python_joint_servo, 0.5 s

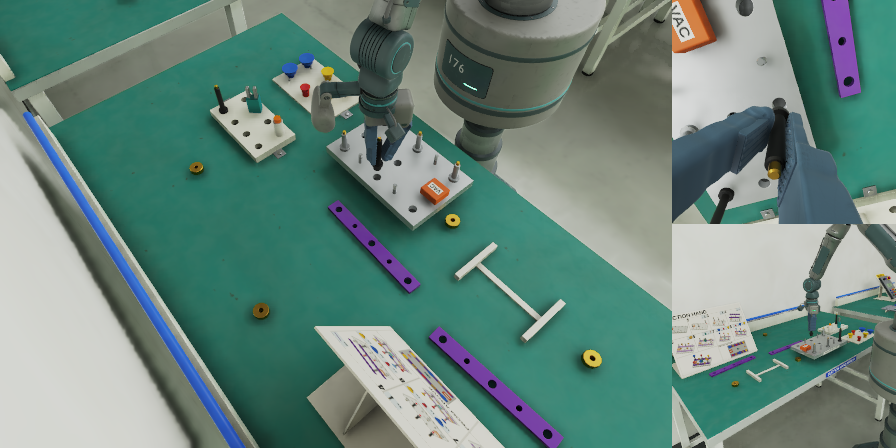R joints -10 38 114 0 27 134, 517 90 936, 0 0 -100, 83 -55 0, 10. Torso joints 281. Base. Camera 942 549 1652, -31 -45 -84, -79 61 -3
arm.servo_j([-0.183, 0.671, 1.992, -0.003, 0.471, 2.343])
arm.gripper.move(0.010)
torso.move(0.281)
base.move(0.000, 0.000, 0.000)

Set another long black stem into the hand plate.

arm.servo_j([-0.182, 0.743, 1.987, -0.003, 0.403, 2.343])
arm.gripper.move(0.000)
